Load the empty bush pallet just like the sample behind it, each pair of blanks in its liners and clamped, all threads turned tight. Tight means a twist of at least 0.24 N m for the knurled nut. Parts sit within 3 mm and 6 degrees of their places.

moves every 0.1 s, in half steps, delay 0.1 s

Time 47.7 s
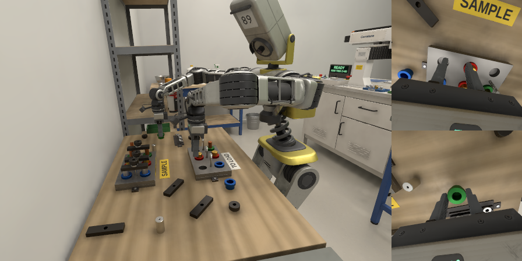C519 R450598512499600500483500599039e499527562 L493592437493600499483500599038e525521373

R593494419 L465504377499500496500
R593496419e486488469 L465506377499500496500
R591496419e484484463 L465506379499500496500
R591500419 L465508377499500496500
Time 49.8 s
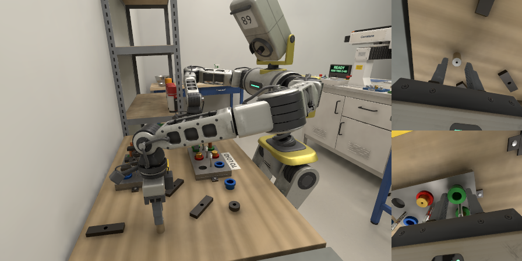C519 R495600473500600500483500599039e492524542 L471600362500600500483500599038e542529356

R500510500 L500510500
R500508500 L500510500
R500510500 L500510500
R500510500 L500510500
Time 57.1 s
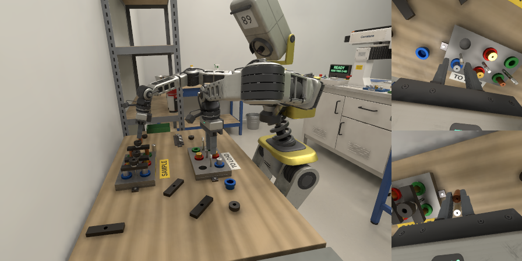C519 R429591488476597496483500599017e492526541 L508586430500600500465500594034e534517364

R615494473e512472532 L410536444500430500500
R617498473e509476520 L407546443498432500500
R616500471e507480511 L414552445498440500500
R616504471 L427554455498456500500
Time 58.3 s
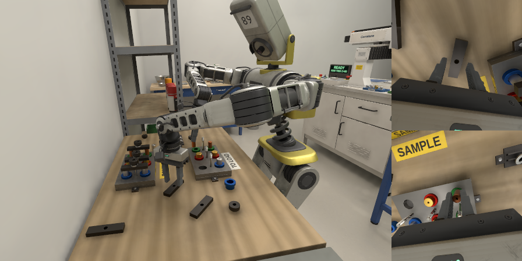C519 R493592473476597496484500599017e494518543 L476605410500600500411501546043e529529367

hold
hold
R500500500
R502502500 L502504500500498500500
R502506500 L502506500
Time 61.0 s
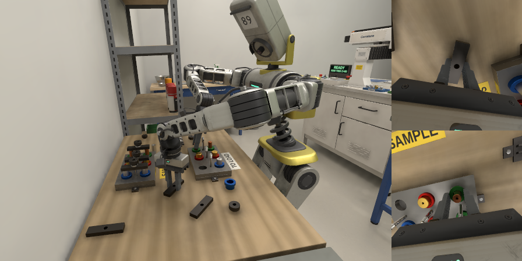C519 R494599472477597496483500599030e492522541 L476611410500600500411501545026e528531368

R499458504 L504458509
R489444530499500504500 L515440535500508502500
R474448562500500508500e527468574 L528434563500518500500
R461472592498500515500e540484603 L537436588500530500500
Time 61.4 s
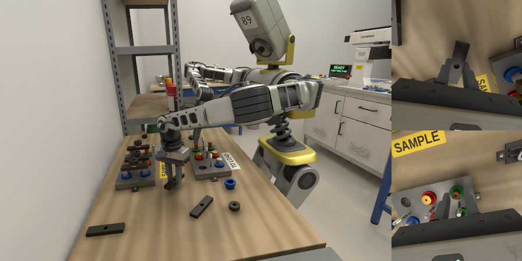C519 R493591475475597496483500599030e494518545 L477603413500600500412500547026e529527367

R454500611497500521504e554504616 L541448599500540500500
R451516617496500526500e568524623 L547460604500548498500
R453520617497500528500e582536622 L547464606500552498500
R453524615496500526500e594542612 L546468608502556500500
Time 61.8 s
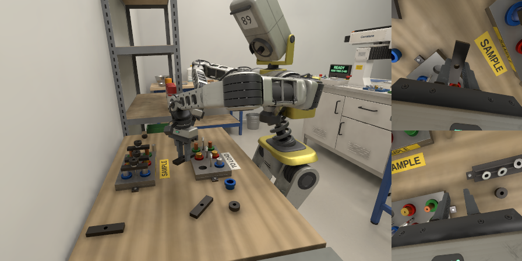C519 R484589497462592494484500599030e505518570 L486592433500600500428500570026e524521374

R454528611496500524500e603546598 L548472608502556500500
R460534597497500519500e592546572 L548474608500554500500
R468540578499500513500e572542550 L547480604500548500500
R481540546e534526520 L540486593500538500500
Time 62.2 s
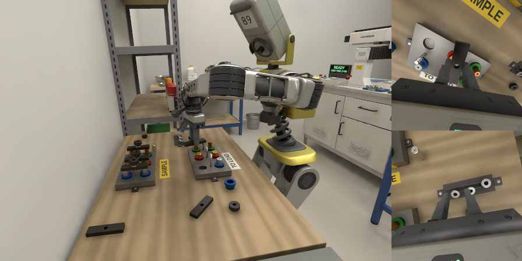C519 R475595520447584490483501599034e526528590 L496586456500600500462500592026e517517388

R492536518 L532494577502526500500
R499520502 L521502552502514500500
L514510531502506500500
L505508513500502500500
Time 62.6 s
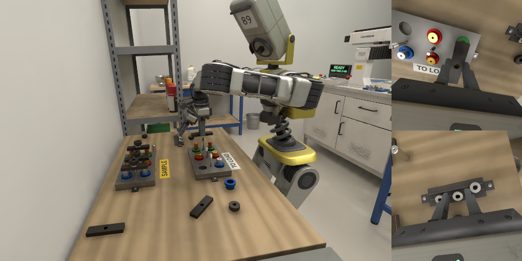C519 R472603526445583490483500599034e530531593 L503585472500600500482500598026e513517402

L503504503
hold
hold
hold
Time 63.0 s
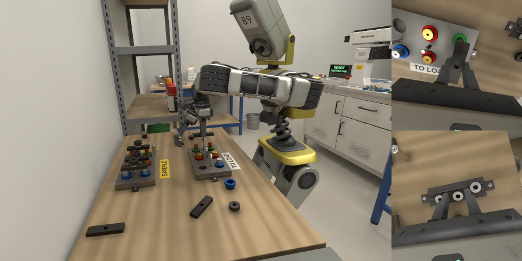C519 R472602526445583491483500599034e530531593 L504586474500600500483500599026e512518404

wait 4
R500502500500500502500 L500500500
R500504500499502502500 L502504500
R502508500499502502500 L502506501
R500510500 L502508501
R500510500 L500510500
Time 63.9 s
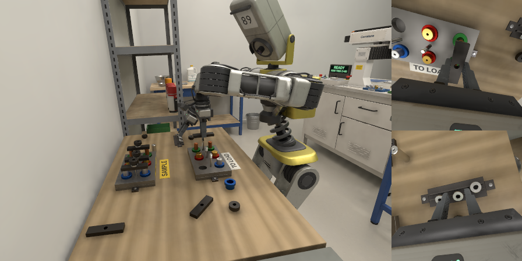C519 R472603526443582491484500599034e530532593 L504587474500600500483500599026e512518404

R500510500 L500510500
R500512500 L500512500
R500512500 L500516500
R500498500 L500500500
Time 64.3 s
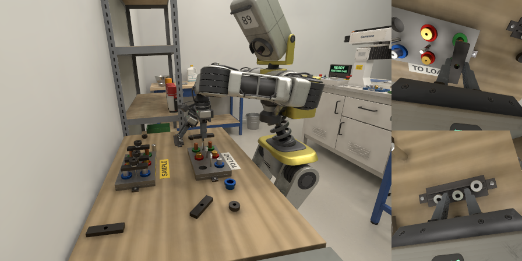C519 R472606526443582491484500599034e529532592 L504588474500600500483500599026e512519404

hold
R498494500
hold
hold
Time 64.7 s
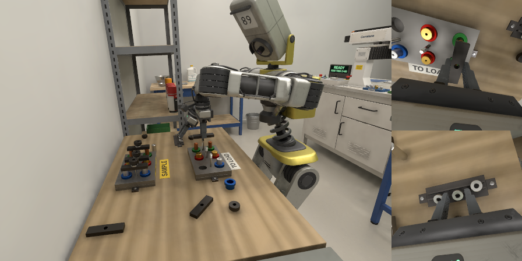C519 R472605526443582491484500599034e529533592 L504588474500600500483500599026e512519404

hold
L500496500
L500492500
L500492500
hold
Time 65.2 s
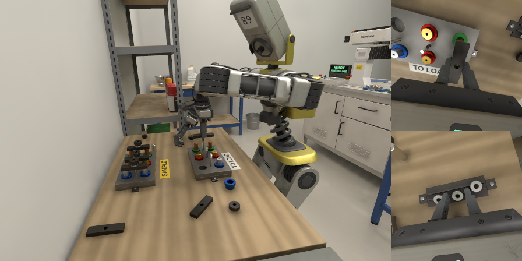C519 R472605526443582491484500599034e529533592 L504587474500600500483500599026e512519404

hold
L500498500
hold
R500502500 L500500500
R500506500 L500504500
R500508500 L500508500
R500510500 L500508500
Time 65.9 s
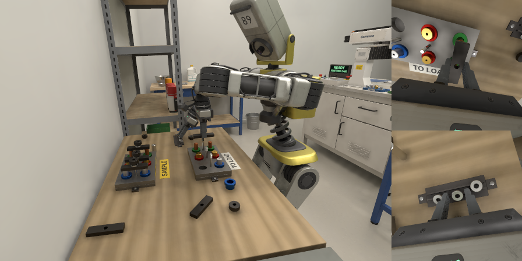C519 R472606526443582491484500599034e529533592 L504587474500600500483500599026e512519404

R500510500 L500510500
R500510500 L500514500
R500500500 L500500500
hold
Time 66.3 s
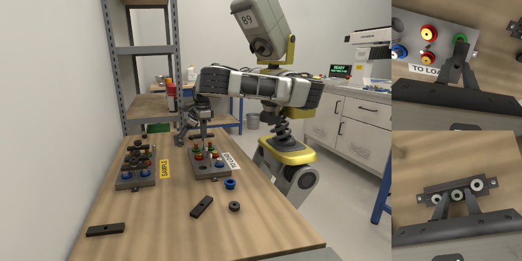C519 R472608526443582491484500599034e528533592 L504588474499600500483500599026e512519404

hold
hold
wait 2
L500492500
L500486500
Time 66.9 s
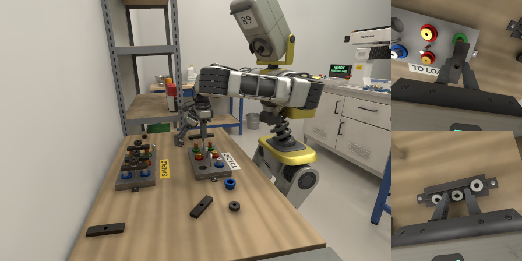C519 R472607526443582491484500599034e529533592 L504588474500600500483500599026e512519404

hold
L500494500
hold
hold
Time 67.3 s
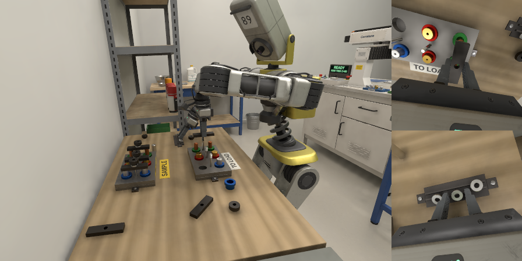C519 R472607526443582491484500599034e529533592 L504586474500600500483500599026e512518404

hold
R500502500 L500502500
R500504500 L500504500
R500504500 L500508500
L500508502
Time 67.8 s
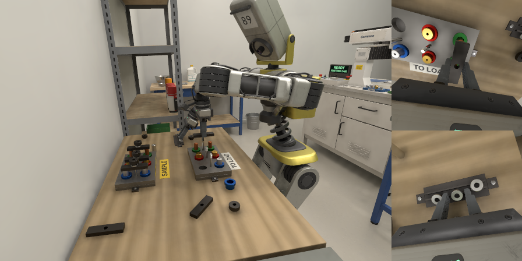C519 R472608526443582491484500599034e529533592 L504587474500600500483500599026e512519404

R500502500 L500508502
R500502500500500500466 L500508500
R500502500 L500512500
L500516500
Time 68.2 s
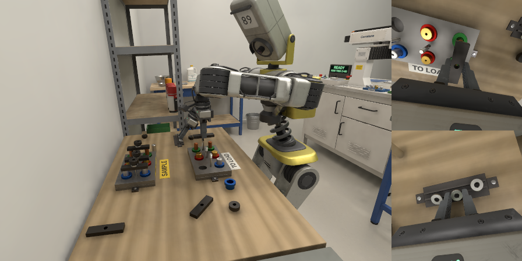C519 R472608526443582491484500599025e528533592 L504588474500600500483500599026e512519404

L500500500
hold
hold
hold
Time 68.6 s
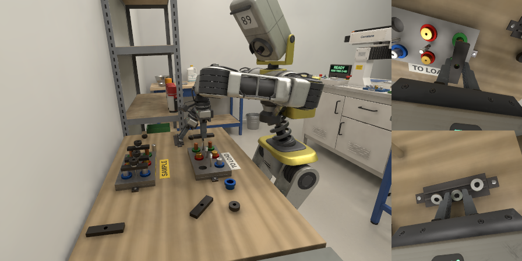C519 R472608526443582491484500599025e528533592 L504588474500600500483500599026e512519404

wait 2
L500492500
L500486500
L498486500
hold
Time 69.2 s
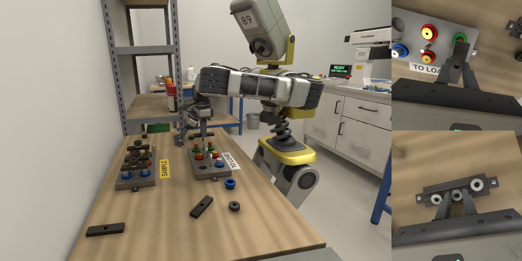C519 R472608526443582491484500599025e528533592 L504586474500600500483500599026e512519404

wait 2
L500502500
L502504500
L502506500
L500506500
